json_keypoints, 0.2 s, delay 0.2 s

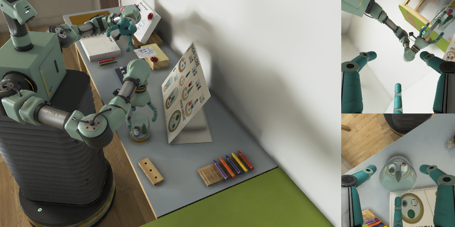R 481 -90 112, -4 -2 -100, 50 87 -3, 106, tips 0 -61 146, 53 30 146, -53 30 146. L 373 188 325, 0 -100 1, 34 0 -94, 106, tips 0 61 146, 52 -30 147, -52 -30 146. Base. Camera 661 -970 959, -4 73 -68, 100 8 3
{"right": {"points": [485.8, -87.5, 231.5, 449.9, -144.0, 113.7, 512.3, -35.0, 109.5], "thumb": [0.0, -61.0, 146.5], "index": [53.0, 30.0, 146.3], "middle": [-52.6, 30.2, 146.1]}, "left": {"points": [372.9, 308.5, 324.0, 394.5, 188.2, 265.6, 351.7, 188.8, 383.6], "thumb": [0.0, 61.2, 146.4], "index": [52.4, -30.3, 146.7], "middle": [-52.5, -30.4, 146.3]}, "base": [0.0, 0.0, 0.000]}

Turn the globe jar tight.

{"right": {"points": [448.9, -130.6, 327.6, 413.4, -186.7, 209.3, 476.1, -77.1, 206.0], "thumb": [0.0, -61.4, 146.4], "index": [53.8, 29.4, 146.0], "middle": [-52.9, 30.5, 146.0]}, "left": {"points": [372.6, 309.0, 324.1, 394.1, 188.8, 265.3, 351.4, 189.2, 383.8], "thumb": [0.0, 61.1, 146.4], "index": [52.0, -30.2, 146.7], "middle": [-52.7, -30.7, 146.3]}}
